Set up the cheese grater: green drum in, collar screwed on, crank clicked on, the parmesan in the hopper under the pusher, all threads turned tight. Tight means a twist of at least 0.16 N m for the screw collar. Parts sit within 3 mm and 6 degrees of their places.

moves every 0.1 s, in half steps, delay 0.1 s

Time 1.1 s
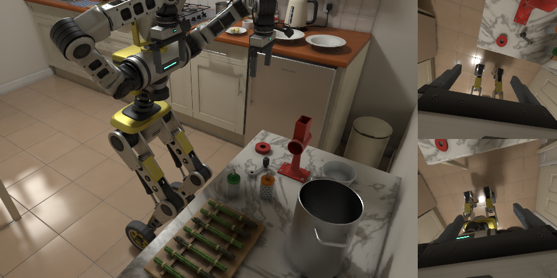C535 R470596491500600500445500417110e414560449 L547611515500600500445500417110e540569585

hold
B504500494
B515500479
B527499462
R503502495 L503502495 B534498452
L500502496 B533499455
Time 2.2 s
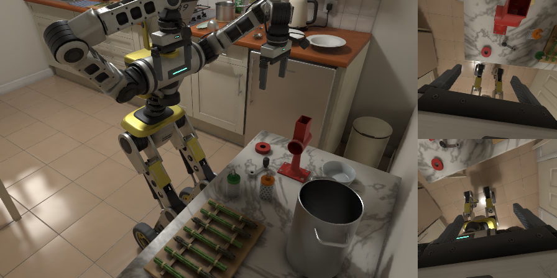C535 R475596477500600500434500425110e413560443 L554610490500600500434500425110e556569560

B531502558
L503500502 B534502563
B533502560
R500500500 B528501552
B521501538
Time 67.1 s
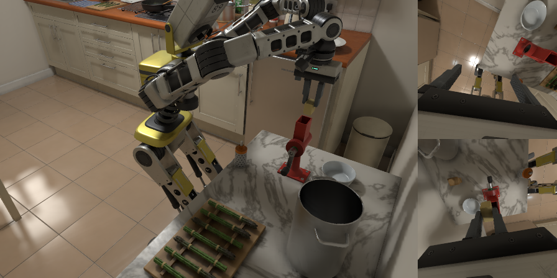C535 R574609451501600499419501558023e504570438 L582611507500600500456500410110e566569576

R499532513
R500522504
R500508500
hold
hold
hold
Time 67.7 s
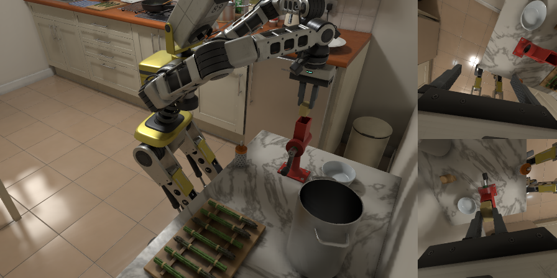C535 R573615456501600500419501558023e504570437 L582611507500600500456500410110e566569576

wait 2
R505508508503498499500
R511518513
R509526512503498499500
R503528507
R502530501
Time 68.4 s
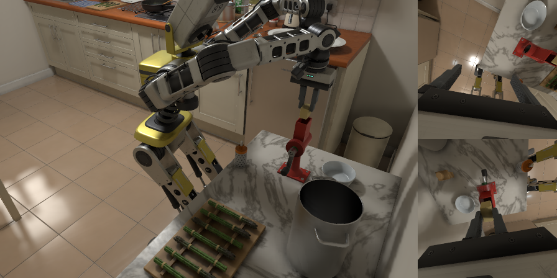C535 R575619458501600502418500557023e505572436 L582611507500600500457500410110e566569576

R500532500
R500532500
R500530500
R500518500
hold
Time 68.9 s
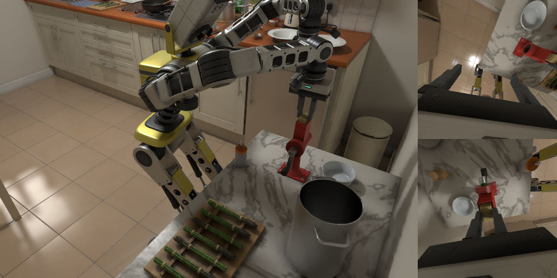C535 R575627458501600502418500557023e506575434 L582611507500600500456500410110e566569576

hold
hold
hold
R500500500500500500515
hold
hold
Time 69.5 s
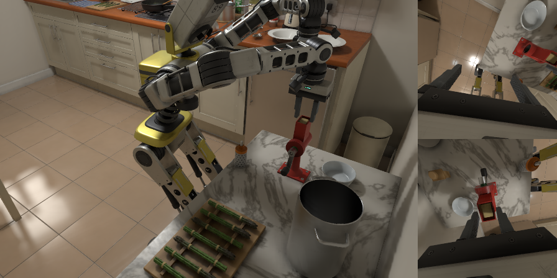C535 R575627458501600502418500557038e506575434 L582611507500600500456500410110e566569576

hold
R500494500
R501480498498498499500
R503470490492488498512
R508468475484474500500
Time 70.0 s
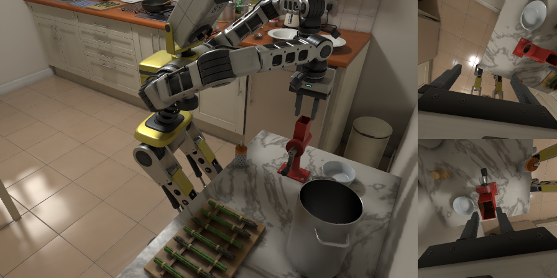C535 R575623457502600499416502554046e505574435 L582611507500600500456500410110e566569576

R519478453478466501500
R528496430476462502500
R533516413475462504500
R538528404475462504500e519520507
R539536402475462506500
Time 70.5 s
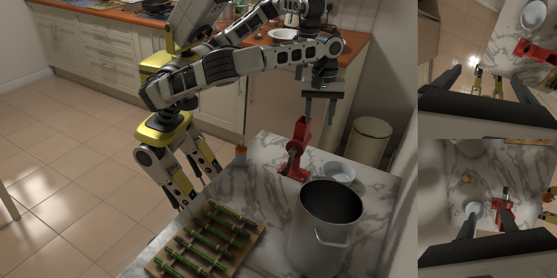C535 R582624438503598479403508522050e510576438 L582611507500600500457500410110e566569576

R537540403474464508500
R535548409474464508500
R533556417473464510500
R526562432479472508500
R519564453
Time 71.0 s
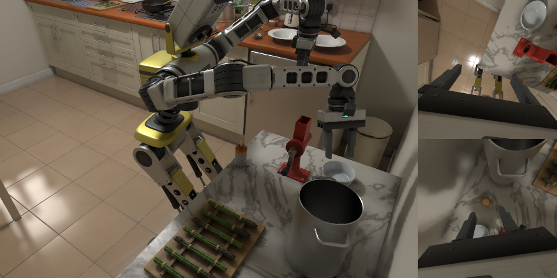C535 R590635416504592460400501491050e515585438 L582611507500600500456500410110e565569576

R513558470
R508546486500500500500
R502528497
R500512500
hold
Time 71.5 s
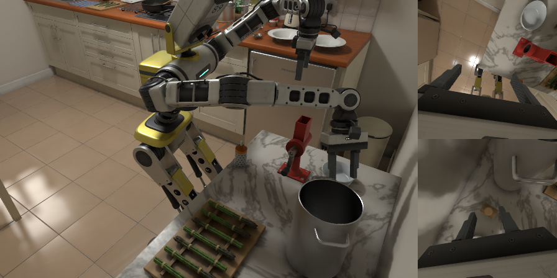C535 R592647410505591458401500488050e518593437 L582611507500600500456500410110e565569576

hold
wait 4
R501510498
R501524498
R502548497
R502562497
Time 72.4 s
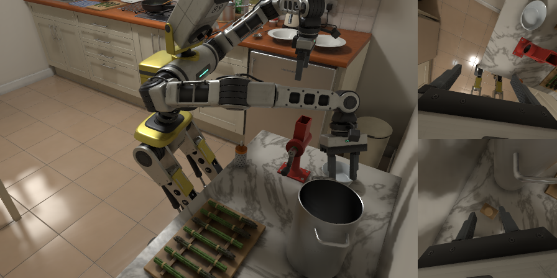C535 R593650410505591458401500488050e518594437 L582611507500600500456500410110e565569576

R502560497
R501548498
R500534500
R499524502
R500512500
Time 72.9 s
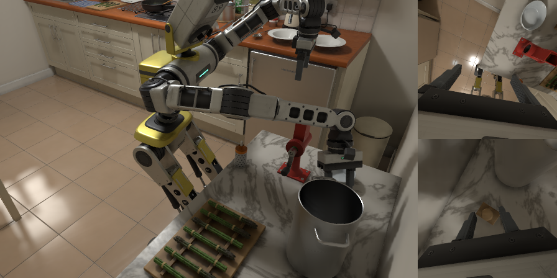C535 R593664410505591458401500488050e520601436 L582611507500600500456500410110e565569576

hold
hold
R500500500500498500460
R500500500500498500460
R500498500500500500460
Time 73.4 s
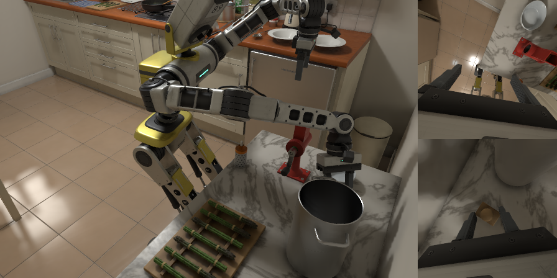C535 R593665410505591458401500488050e519602436 L582611507500600500456500410110e565569576

R500498500500500500475
hold
R500500500
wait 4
R500482500500498500500
R501460503501492498500
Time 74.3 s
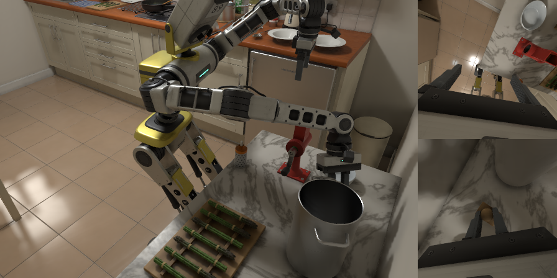C535 R593665410505591458401500487024e519601436 L582611507500600500456500410110e565569576

R496432514505468499500e467458466
R491412527509442501500
R485398540508430498500
R480398553507428497500
R473402561503428495500
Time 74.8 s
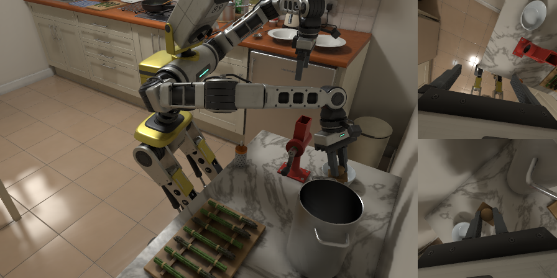C535 R591643417523592469416503446024e509590427 L582611507500600500456500410110e565569576

R470406566500428493500
R470408570495430488500
R470410570492430486500
R467412571490430485500e446478482
R465414575488432481500
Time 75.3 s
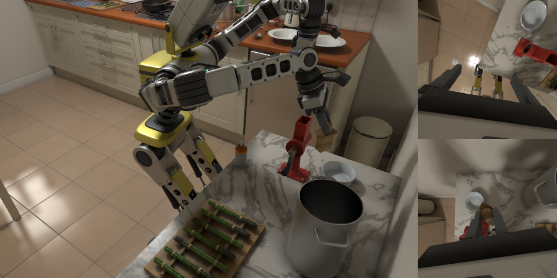C535 R583618435546588489468505406024e491580419 L582611507500600500456500410110e565569576

R463416578486434477500
R463424578484440479500
R464448572489462487500
R467476559496486495500
R480504537
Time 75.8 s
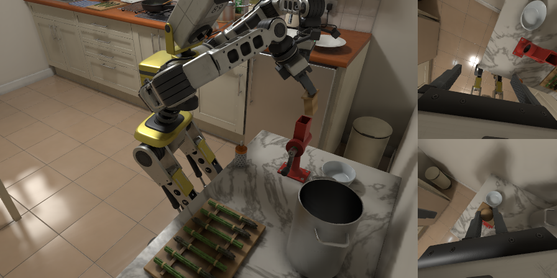C535 R573600455561579505515494401024e480577416 L582611507500600500457500410110e565569576

R491522518
R498522503
hold
hold
hold
hold
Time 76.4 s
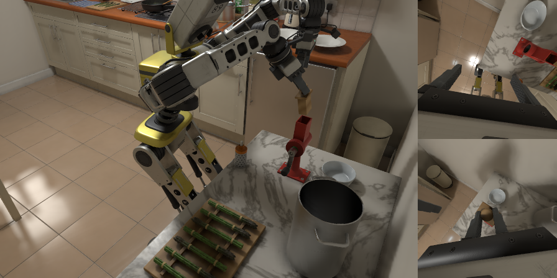C535 R571603458561579505515495401024e480577415 L582611507500600500456500410110e565569576

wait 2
R500512500500496500500e497500498
R498522499498494499500
R501526498
R504526498
R504518498
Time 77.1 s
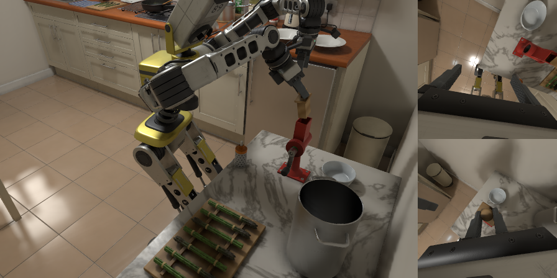C535 R571607458561579506518494402024e479578415 L582611507500600500456500410110e566569576

R501510498
R496504500
R491502499
hold
R498502499499500502500
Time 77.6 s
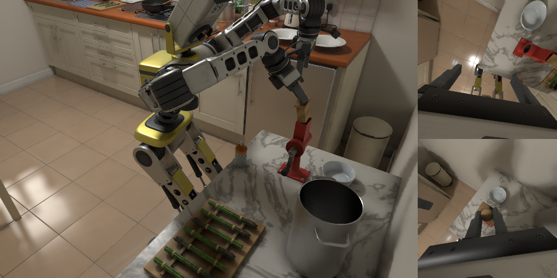C535 R570609458562579506518494402024e478579413 L582611507500600500456500410110e566569576

R504506500500500504500
R507510500501500510500
R512512500501500517500
R516512500500500523500
R518518501502500524500
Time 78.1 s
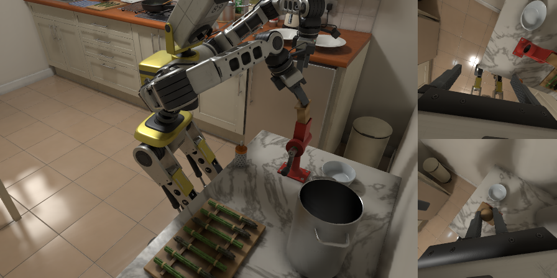C535 R572612458554584507518496402024e485578416 L582611507500600500456500410110e566569576

R515522502501500522500
R509524501502500515500
R503522499502500508500
R501514498
R500504500502500501500
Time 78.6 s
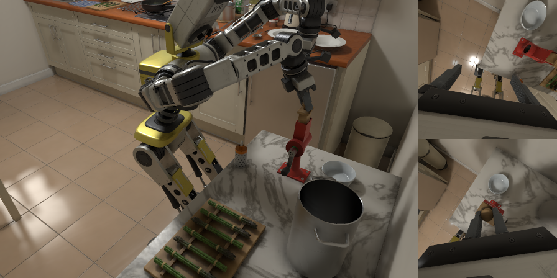C535 R575617458541591508519500402024e490579419 L582611507500600500456500410110e566569576

R500500500
hold
R500500500500500500522
hold
hold
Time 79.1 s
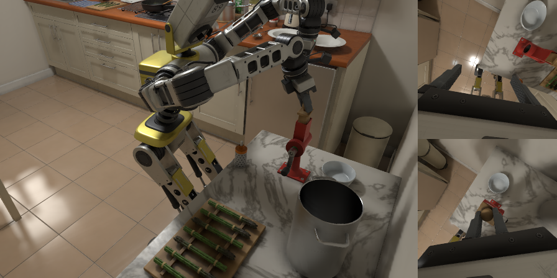C535 R575617458540591509519501402026e491579419 L582611507500600500456500410110e566569576

hold
R500498500
R500486500
R497470501
R489464503500502504500e496478511
R476470505499504509500
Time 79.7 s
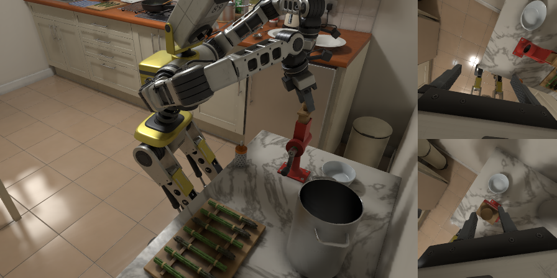C535 R575614458540591508519501402046e491578419 L582611507500600500456500410110e566569576

R449494512499506513500
R423520519500506516500
R408538522499508518500
R404548524499508518500e462500482
R403556526499508518500e463500485
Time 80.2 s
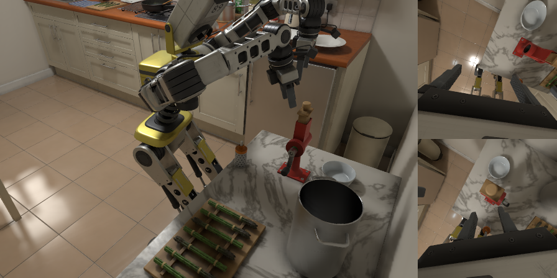C535 R559615462529595506513502401046e485575418 L582611507500600500456500410110e566569576

R406558525499508518500e469504486
R413564521499510518500e479508488
R423568519499510518500e488510488
R437574516499508518500e502514492
R452574511499508518500e514516497
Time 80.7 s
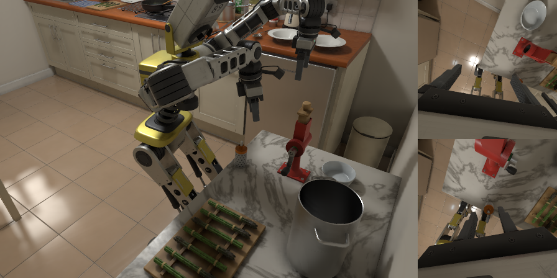C535 R535632468514599503504502400046e478577414 L582611507500600500456500410110e566569576

R471560506496508519500e522510502
R487542502497506517500e526506506
R496522500498504511500
hold
hold
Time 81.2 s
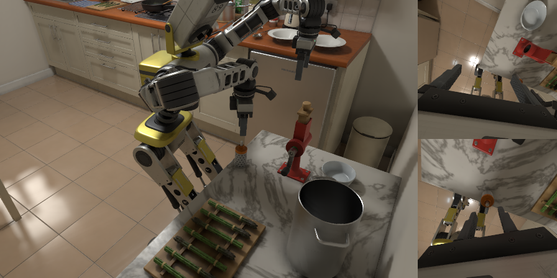C535 R528646470500600500498500400046e482579415 L582611507500600500456500410110e565569576

hold
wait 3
R500510500
R500524500
R500546500500502500500
R502562501
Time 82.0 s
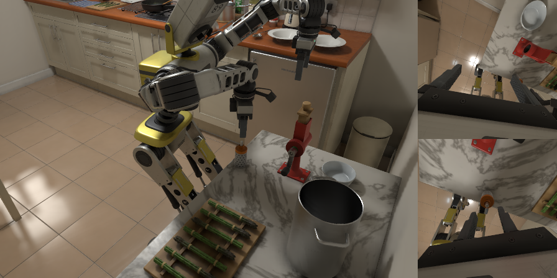C535 R528648470500600500498500400046e483580415 L582611507500600500456500410110e566569576

R500560500
R500548500e514514499
R500534500
R500522500
R500510500
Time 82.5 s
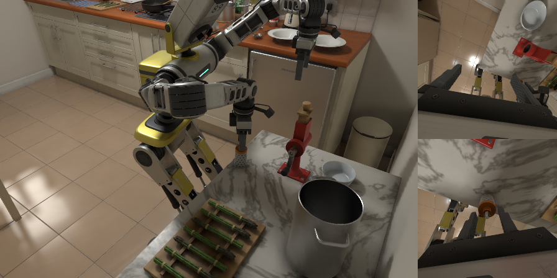C535 R528662470500600500497500400046e487585414 L582611507500600500456500410110e566569576

hold
hold
R500500500500500500460
R500500500500500500460
R500500500500500500460
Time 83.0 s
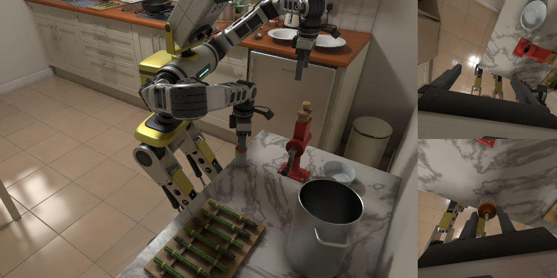C535 R528663470500600500497500400018e488586414 L582611507500600500456500410110e566569576

R500500500500500500482
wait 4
R500484500
R502468497
R511458478
R519458456
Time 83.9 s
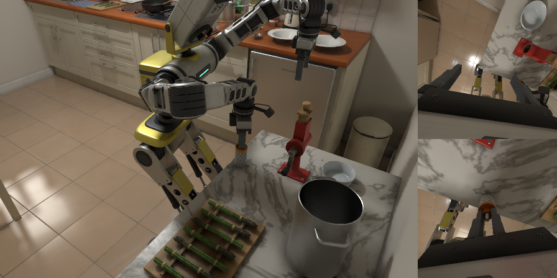C535 R528660469500600500497500400018e487585414 L582611507500600500456500410110e566569576

R531464428
R539470407e459508483
R542476397e467510485
R544482398e479512488
R541490403e491514492
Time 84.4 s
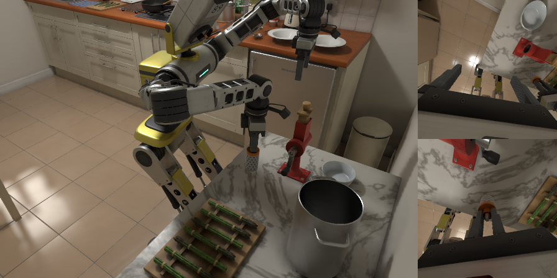C535 R537650449500600501497501400018e477586409 L582611507500600500456500410110e566569576

R537500415e499514495
R526510441e502512497
R514518469e504508498
R505514487
hold
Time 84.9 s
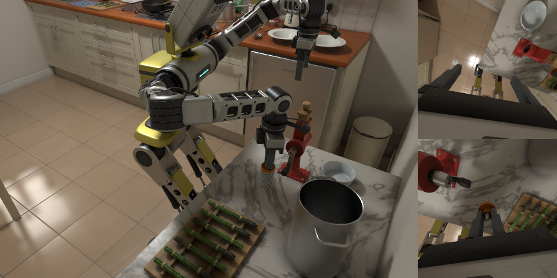C535 R544651430500600500497500400018e476590408 L582611507500600500456500410110e565569576

hold
hold
hold
R500516500
R500532500
R500544500
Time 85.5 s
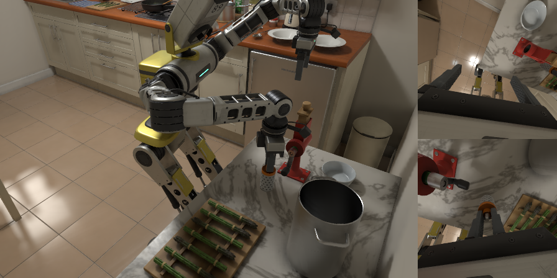C535 R545654430500600500497500400018e476590408 L582611507500600500456500410110e566569576

R499544502
R499536502
R500524500500500500530
hold
hold
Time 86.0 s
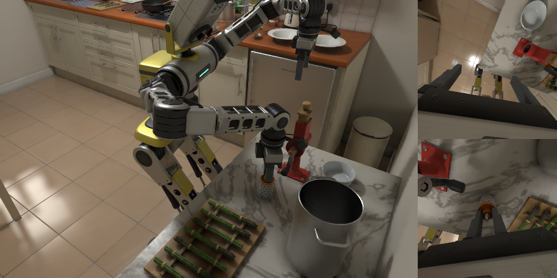C535 R545663430500600500497500400038e478594407 L582611507500600500456500410110e566569576

hold
hold
hold
R500488500
R500472500
R499458502
